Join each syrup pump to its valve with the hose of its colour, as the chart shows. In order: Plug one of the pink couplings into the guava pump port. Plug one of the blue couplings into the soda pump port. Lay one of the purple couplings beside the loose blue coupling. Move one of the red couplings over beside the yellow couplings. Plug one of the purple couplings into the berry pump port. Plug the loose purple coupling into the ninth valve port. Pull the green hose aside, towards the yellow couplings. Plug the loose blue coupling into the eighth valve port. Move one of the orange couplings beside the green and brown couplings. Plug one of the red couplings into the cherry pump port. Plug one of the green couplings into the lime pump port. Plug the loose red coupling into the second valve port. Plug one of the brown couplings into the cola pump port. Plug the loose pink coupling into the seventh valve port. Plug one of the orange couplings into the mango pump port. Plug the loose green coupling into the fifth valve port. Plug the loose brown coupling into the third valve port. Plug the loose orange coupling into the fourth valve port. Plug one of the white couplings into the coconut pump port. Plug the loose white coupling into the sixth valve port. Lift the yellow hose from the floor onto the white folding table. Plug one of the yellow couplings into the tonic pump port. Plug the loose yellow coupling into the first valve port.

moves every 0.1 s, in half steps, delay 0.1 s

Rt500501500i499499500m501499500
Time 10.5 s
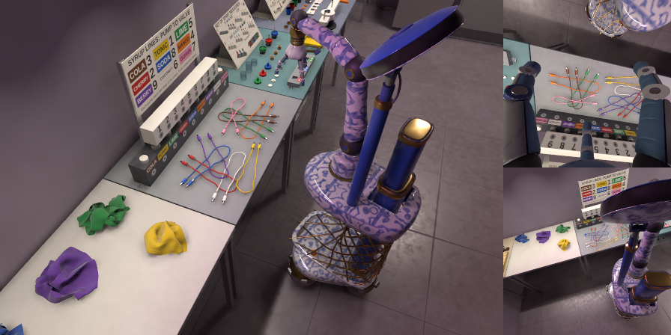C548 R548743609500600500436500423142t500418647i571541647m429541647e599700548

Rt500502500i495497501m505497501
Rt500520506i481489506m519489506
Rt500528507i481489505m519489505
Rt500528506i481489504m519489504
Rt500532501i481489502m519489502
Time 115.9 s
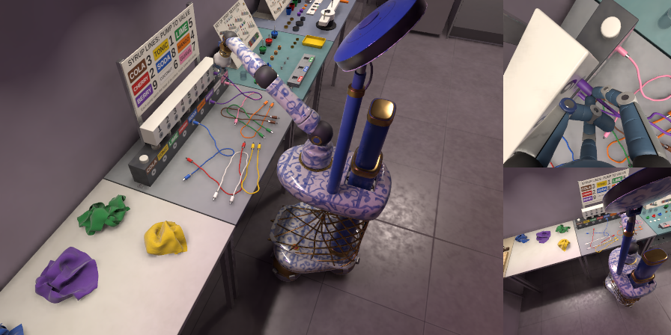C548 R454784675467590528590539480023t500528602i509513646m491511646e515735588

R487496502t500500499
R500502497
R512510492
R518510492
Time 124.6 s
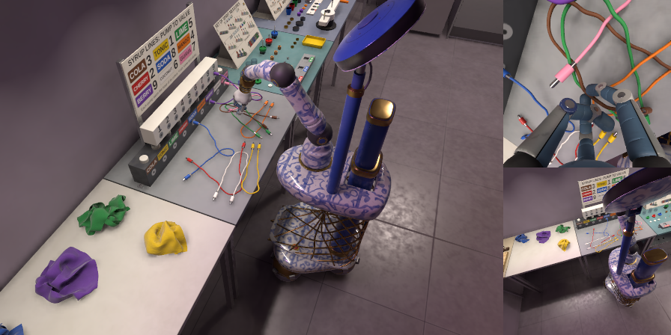C548 R480811623475596508592527471015t500528602i509502644m491502644e531712557

R463500425t500500498
R465502426
R469506433
R473514444
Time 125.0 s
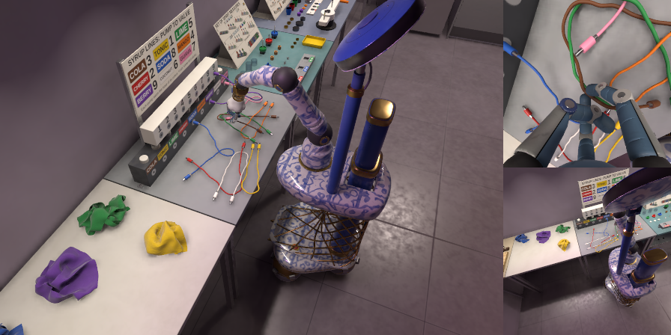C548 R473811608475596508592526471015t500528600i509501644m491502644e532710548

R480524457t500500501
R485532469t500500502
R491538478
R492542485
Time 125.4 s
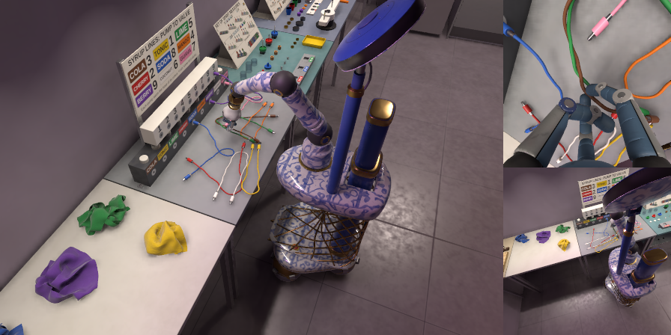C548 R469817599475597508592526471015t500528601i509502644m491502644e531712544

R494542486
R494538486t500500499
R495532487500500500500t500500498
R497524492
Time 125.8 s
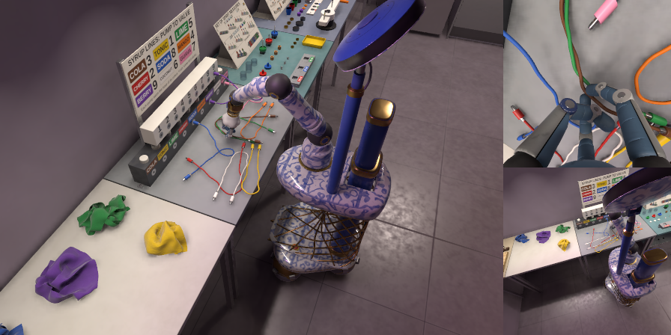C548 R467825596475597508592526471015t500528601i509502644m491502644e526715544

R498514496
R500506497
Rt500500501
Rt500500502
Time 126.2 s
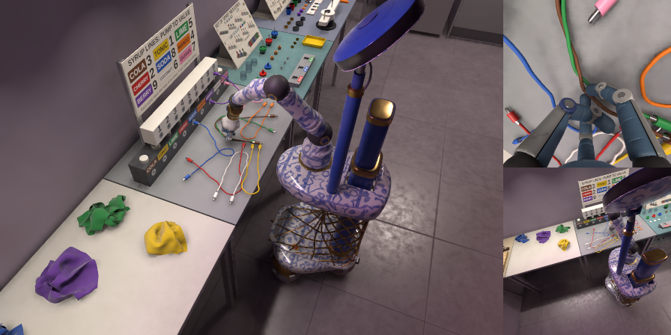C548 R467828595475597508592526471015t500528600i509502644m491502644e524716544

Rt500500502
Ri506507502m494507502
hold
Rt500500498i505506502m495506502
hold
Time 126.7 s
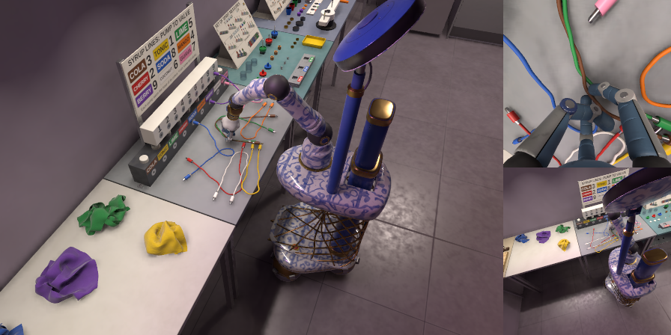C548 R467828595475597508592526471021t500528602i513506646m488506645e524716544

hold
hold
hold
Rt500500501
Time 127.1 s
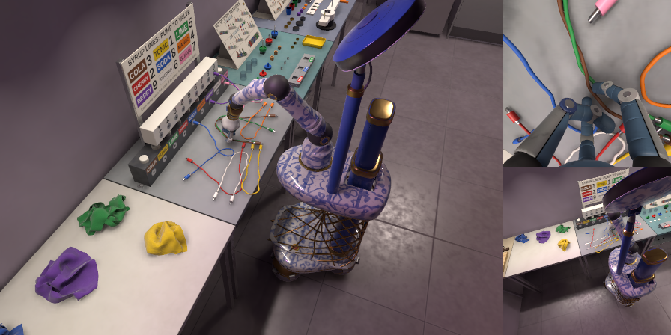C548 R467828595475597508592526471026t500528600i515508647m485508646e524716544

Rt500500502
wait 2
R500492500
R500484500
R500472500
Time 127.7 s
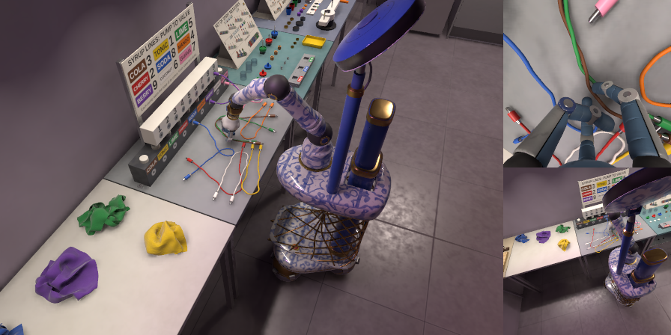C548 R467827596475597508592526471026t500528602i515509647m485508646e525716544

R500462500
R500458500
R500458500
R500468500
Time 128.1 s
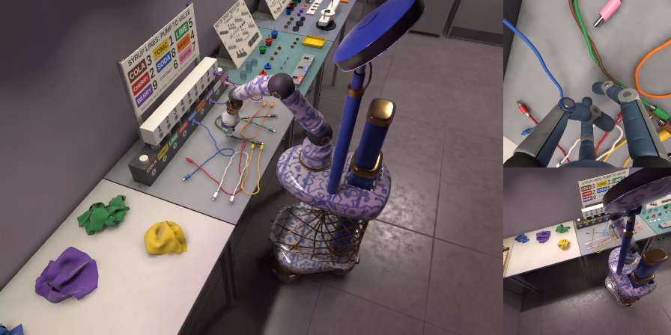C548 R467819595475596508592526471026t500528602i515509647m485508646e529713542

R500478500
hold
hold
hold
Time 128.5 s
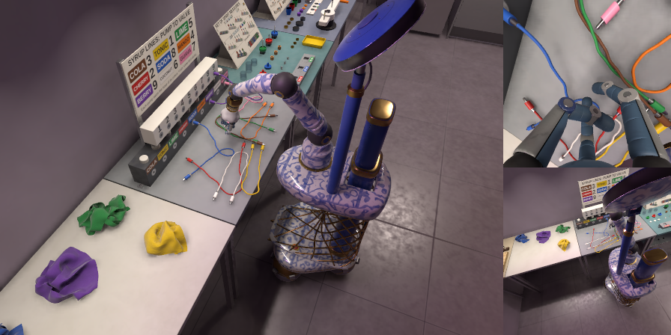C548 R467815595475597508592526471026t500528602i515509647m485508646e531712542

hold
R496494496500498500500
R491488489501492501500
R482484472502484504500
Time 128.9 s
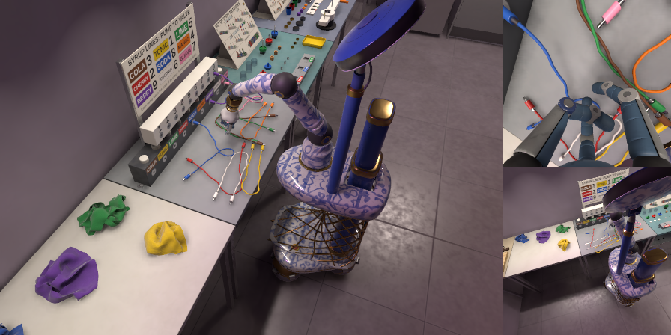C548 R466815595475597508593526472026t500528602i515509647m485508646e531712541

R471486454502474507500
R455488431500460511500
R442492413499448516500
R431496398498436517500
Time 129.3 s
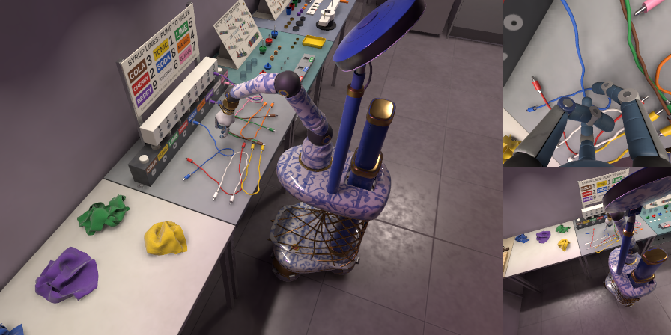C548 R459812583468595502595532495026t500528602i515509647m485508646e534710541

R424502385496430519500
R421508380492426520500e466518510
R424512385489428520500
R431518398489436517500
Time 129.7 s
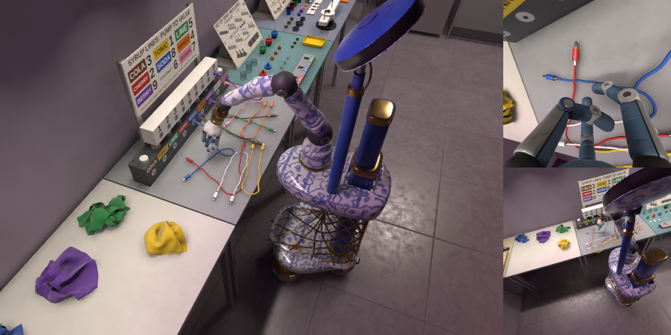C548 R443813559460590481581544539026t500528602i515509647m485508646e531712543

R440524414489448515500
R455532434490462510500
R467536453492474506500
R479534472494484503500
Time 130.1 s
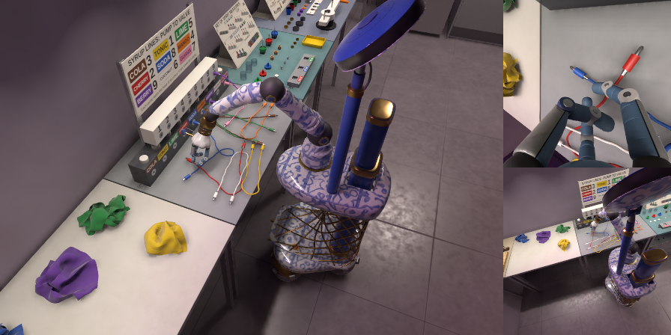C548 R431819541464585462559553561026t500528602i515509647m485508646e518721544

R490532488
R496524496
R499516499499500501500
hold
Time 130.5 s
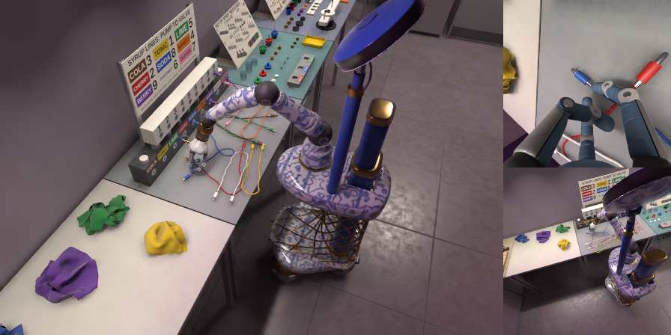C548 R429825539464584460556554562026t500528602i515509647m485508646e515724545

R500502500
hold
hold
R497504497
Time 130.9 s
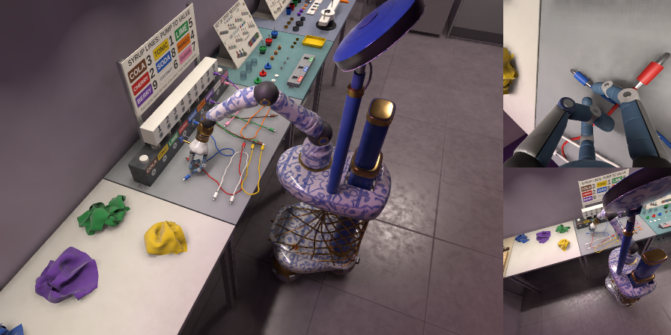C548 R429825539464584459556554562026t500528602i515509647m485508646e515724545

R494508495
R491514489501502501500
R490518488
R491518489500502500500
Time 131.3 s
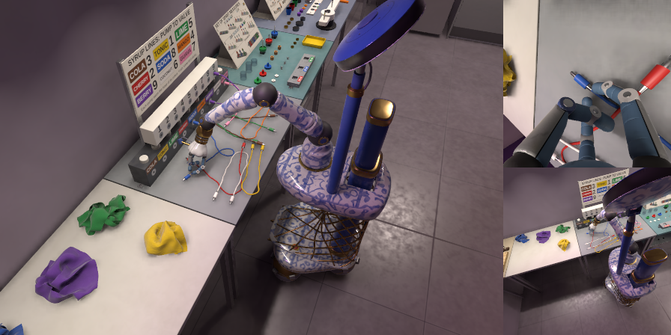C548 R427827537463584460556554562026t500528602i515509647m485508646e514726545

R494518495
R497514497
R499510499
hold
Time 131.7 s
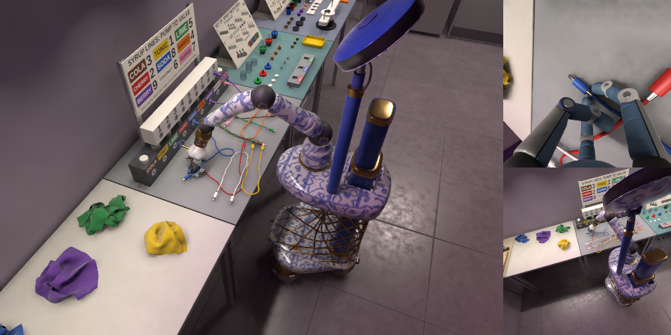C548 R426830536463584460557554562025t500528602i514508646m485508646e511728544

R500504500i502502501m499502501
Ri502503502m499504502
Ri503505502m498505502
Ri491497499m508499500
Ri486494495m515495494
Rm514495494
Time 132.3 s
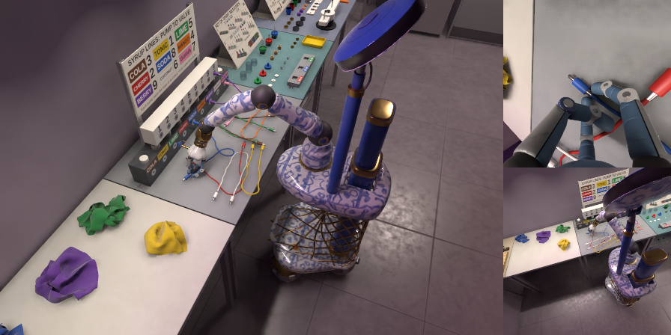C548 R426830536463584460557554562023t500528602i513507646m486507646e511728544

Ri491498496m509499496
Ri492500497m509501497
hold
Rt500500498m508501497
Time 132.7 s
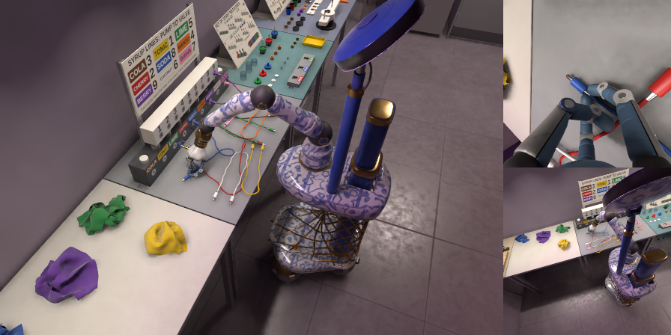C548 R426831536463584460557554562017t500528602i510504646m490504646e511728544

hold
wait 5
R500502500
hold
hold
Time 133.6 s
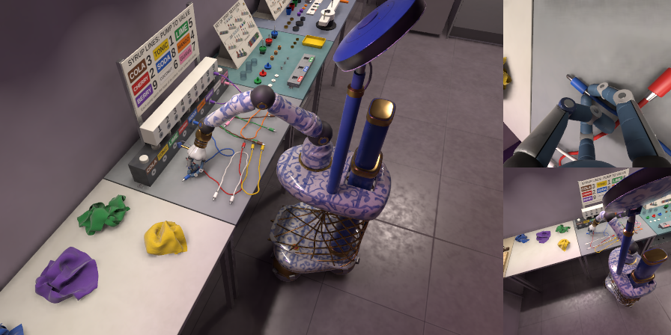C548 R426831536463584460557554562017t500528600i510504646m490504646e511728544

hold
hold
R501492499
R501478499
R501458499
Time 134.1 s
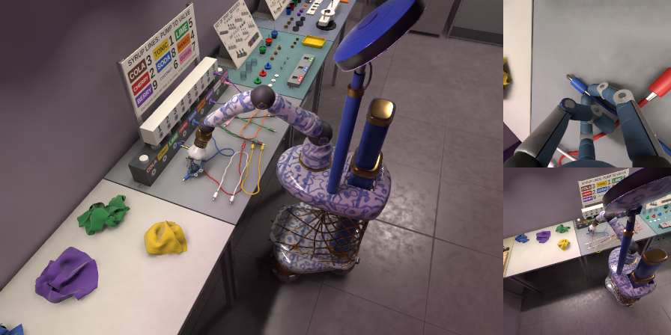C548 R426830536463584460557554562018t500528600i510505646m490505646e512727544

R504444501500502500500
R517426502500506500500
R534412502500508500500e560448485
R551404504501514499500e580438487
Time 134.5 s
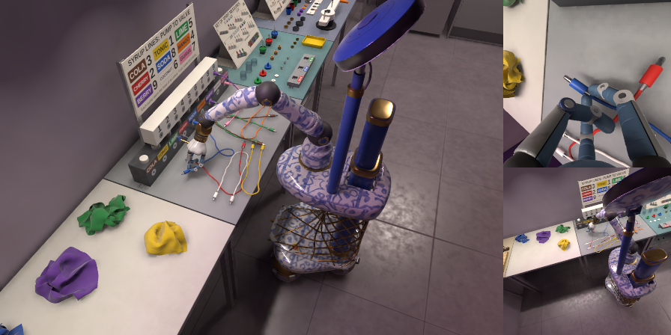C548 R428819536462584461558554561018t500528600i510505646m490505646e517722543

R565402503503518497500e599434494
R582400508503524497500
R594402514501528496500
R597410525503530494500
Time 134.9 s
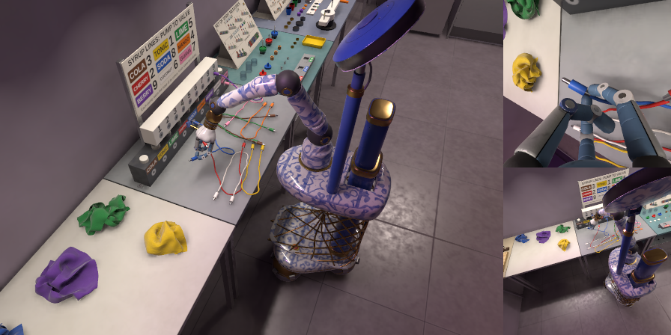C548 R441799537458584467566554553018t500528600i510505646m490505646e538708542

R596422538503530494500
R595438556503530494500
R592452575503528494500
R584470595503528494500
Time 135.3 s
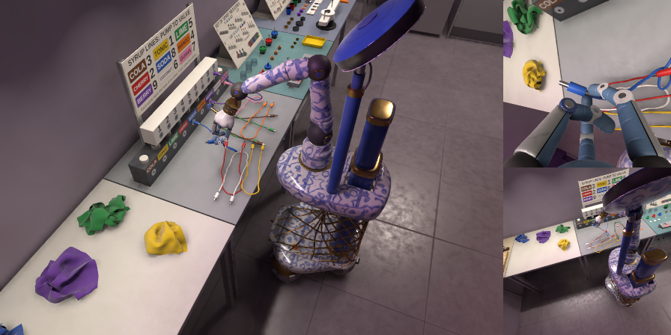C548 R461782545453585477577552538018t500528600i510505646m490506646e566699553

R575484611503528494500
R564494622501528493500
R556500628501530493500e540506516
R550504634503530494500e529504510
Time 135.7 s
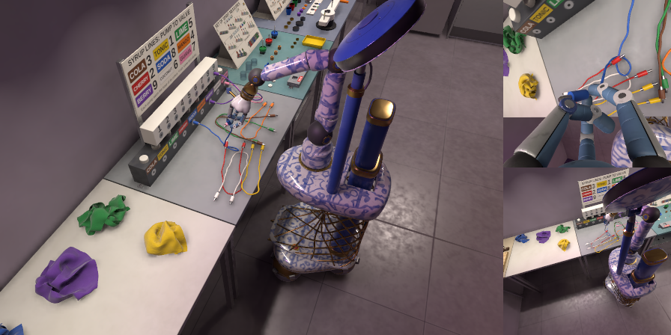C548 R477778567452587487584550522018t500528600i510505646m490506646e584700564

R549506636503528494500t500499499e513502504
R543506636503528494500t500499498e497500497
R537506636503528494500t500498497e474496492
R519508632503530494500t500499498e436490484
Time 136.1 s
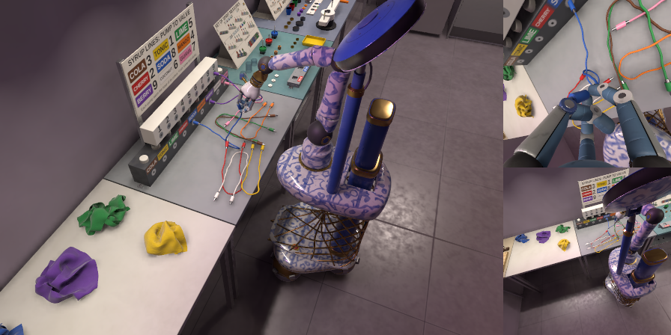C548 R487779595453588497588547504017t500527599i510505646m490506646e588701565

R499512625501530493500m509498496
R476510614503528494500t500501502m510498496e322502438
R459508606503524497500e309524450
R443512605503524497500
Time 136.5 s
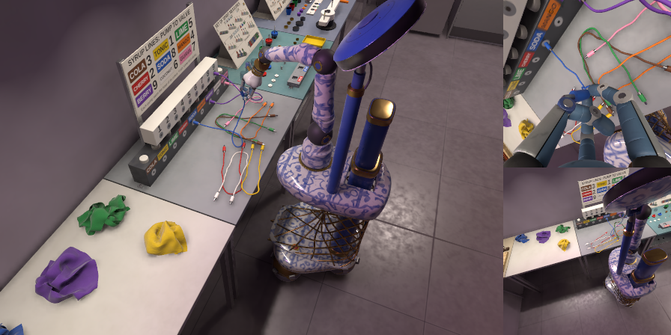C548 R488781621457590505589543487017t500527598i510505646m491506646e565700558

R429516606501526499500
R419518599501526499500
R418518588503522500500
R428516572503516500500
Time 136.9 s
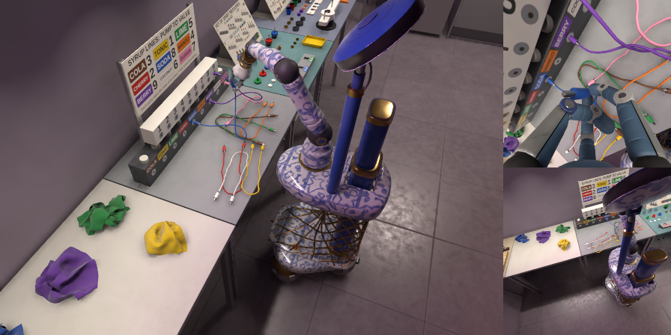C548 R472784644462592512586540469017t500528599i510505646m491506646e527715565

R438514555501510501500t500500501
R450510536501506501500
R464506521t500500501
R476502511t500501502
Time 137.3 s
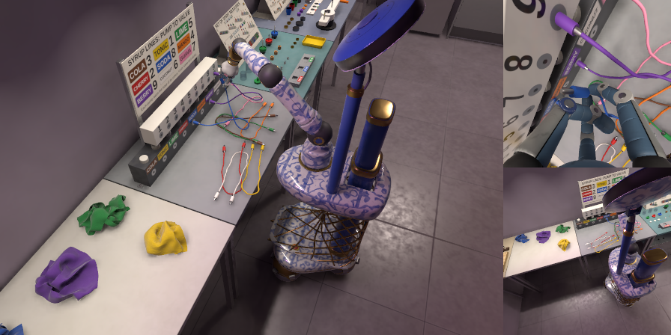C548 R462787654463592515585540464017t500528600i510505646m491506646e519723572

R486498506
R492498503
R496500502501500501500
hold
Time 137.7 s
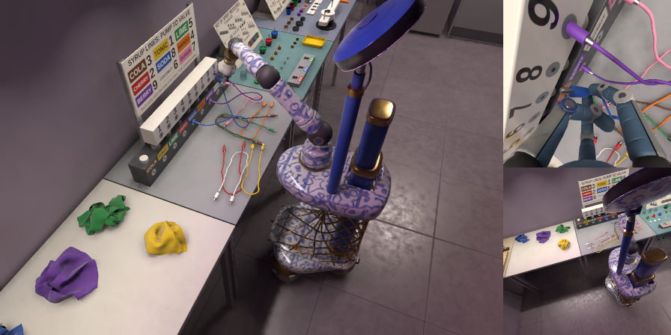C548 R458787656463592515584540464018t500528602i510505646m491506646e517725573

hold
R493504502499498501500
R486512503499496501500
R480520506497492500500
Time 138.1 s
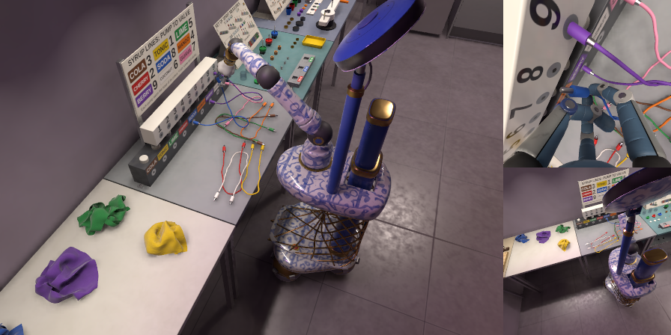C548 R457788656462591515584541464018t500529602i510505646m491506646e517725574

R475522507496490502500
R475524507496492502500
R476520505497492503500
R480516504497492503500
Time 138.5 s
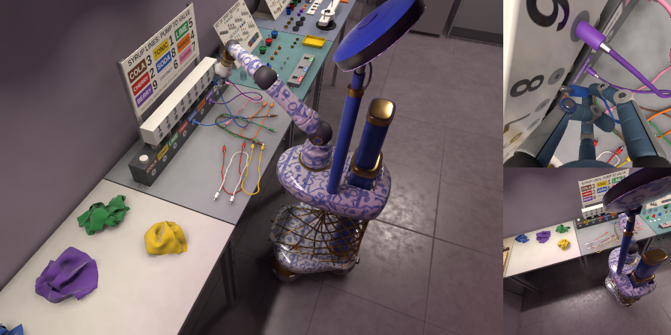C548 R452793657461592510586540469018t500529602i510505647m491506646e514731580

R487510505
R494506503
hold
R500500500
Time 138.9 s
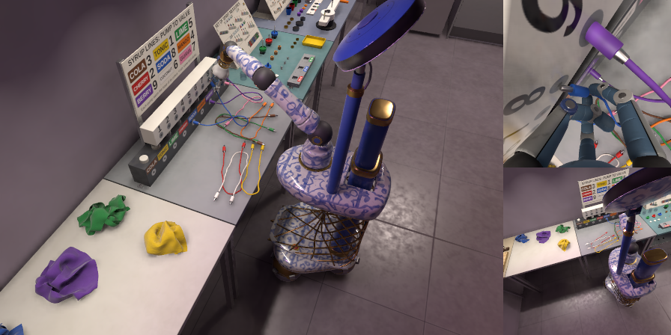C548 R449795658460591508587541471018t500529602i511505647m491506646e514733582

hold
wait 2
R503502500500498500500
R504506498
R500504500
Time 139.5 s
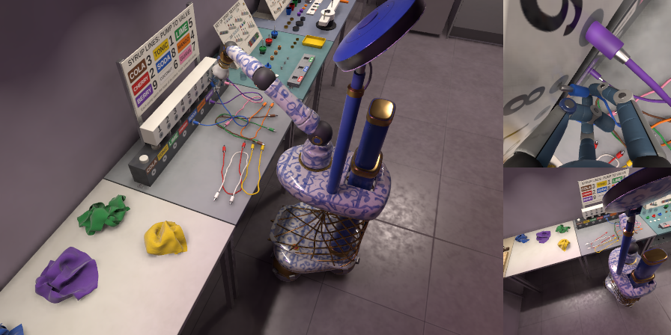C548 R450795658460591508587541471018t500529602i511505647m491506646e514733582

R492500503
R487500505
R490500505
R493498502
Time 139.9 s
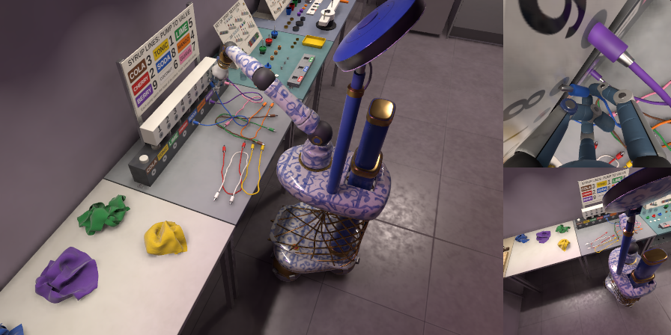C548 R448796658460591508587541472018t500529602i511505647m491506646e513734583

R499494501
R503486500
R508476500
R513470498500500500500
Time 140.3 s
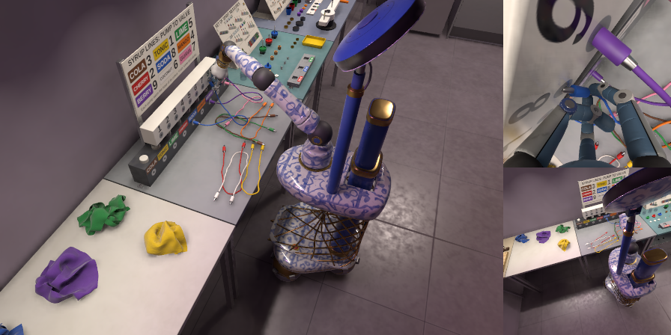C548 R448795658460591507587541471019t500529602i511506647m491506646e513734583

R514466499
R514464499
R511466500
R506476500
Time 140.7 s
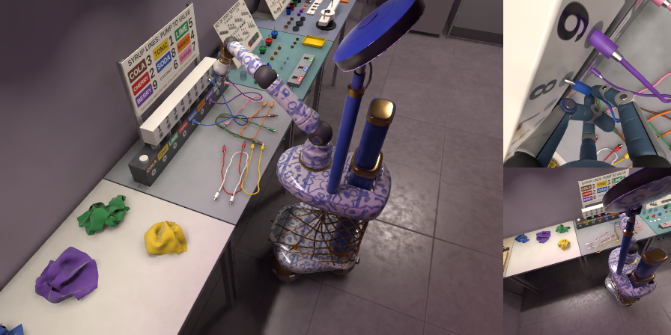C548 R451788658460591507587541471019t500529602i509510647m492508646e516730582

R501484501
Rt500499498
Rt500499499
hold
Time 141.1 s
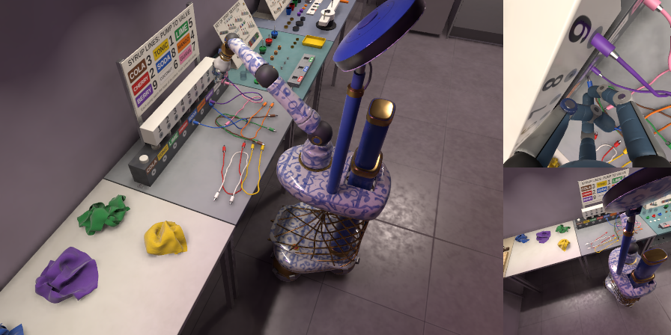C548 R452785658460591507587541471014t500528601i507506645m495505645e517730583

Rt500500501
Ri500499500m499500501
Rt500501501i508503501m490504502
hold
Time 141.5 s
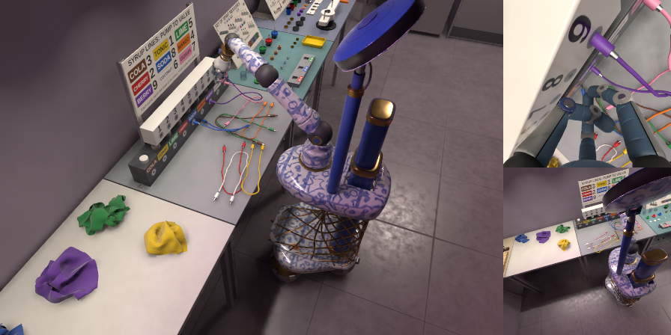C548 R452785658460591507587541471014t500528601i507505645m494505645e517730583

Rt500500501
Rt500499499
Rt500499498
hold
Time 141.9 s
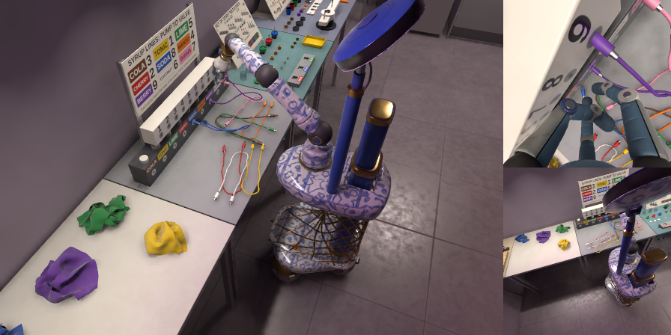C548 R452785658460591507587541471026t500528602i515509646m485509647e517730583

hold
hold
Rt500500501
hold
Rt500501502
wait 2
R503494500
R507488498
R514478494e503492491
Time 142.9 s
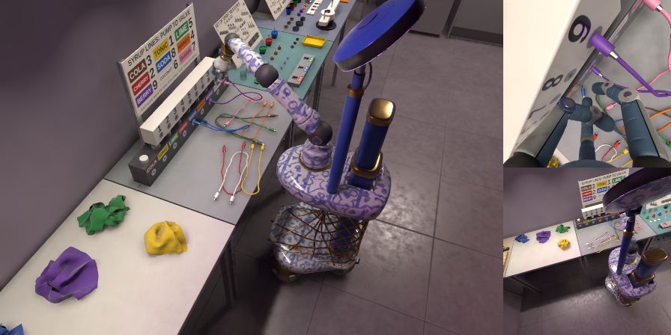C548 R452785658460591507587541471027t500529602i515509646m485509647e517730583

R522470491499498499500e508486488
R529464486499490499500
R531464485500478497500
R526474481500464494500
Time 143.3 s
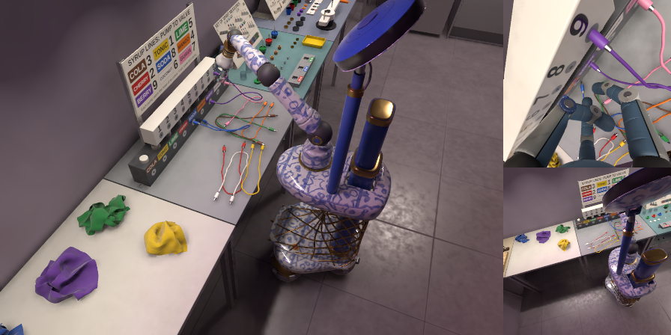C548 R456779656460591506588540474026t500529602i515509646m485509647e519726581

R518484478498450493500
R508498477498436490500
R498510479500424489500
R491516478502416489500
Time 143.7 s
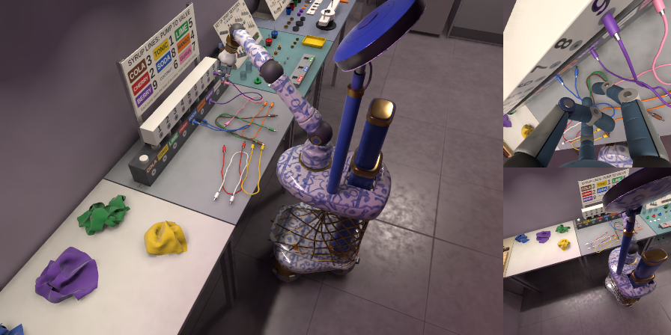C548 R460775651465593493593536505027t500529602i515509646m485509647e521726585

R491520478504412490500
R495520476504410493500
R496520475504412496500
R499518475504412496500
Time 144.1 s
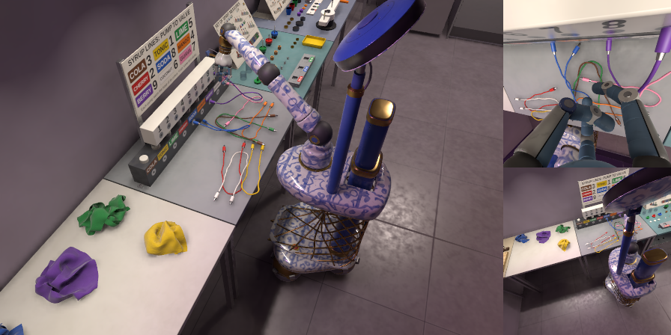C548 R459779646481596479574528561027t500529602i515509646m485509647e519737596

R500518473504412498500
R501520476503412500500
R502518474503412500500
R502520477503412500500
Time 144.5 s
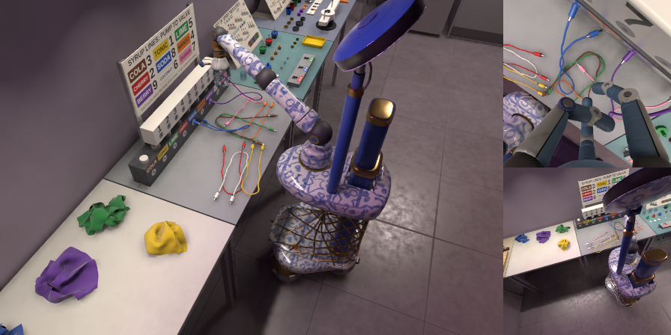C548 R460783640500597477515523596027t500529602i515509646m485509647e515748601

R499518477500412500500
R496520480500412500500e483514486
R497522483500412500500e480492468
R495518479500412500500e480482457
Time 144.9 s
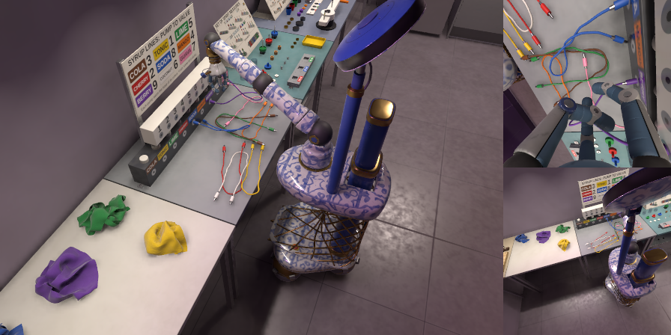C548 R460787637511598481461522590027t500529602i515509646m485509647e512751600

R495518482499412499500e481482455
R495516485499412499500e484474452
R497516483497412497500
R498516482498412496500
